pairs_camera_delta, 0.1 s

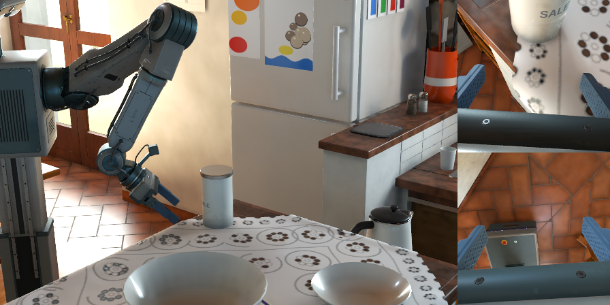R -837 357 1415, 2 95 32, -100 4 -7, 110. L -141 146 1805, 73 63 26, 7 31 -95, 110. Camera 1851, -2 -95 -32

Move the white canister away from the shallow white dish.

done
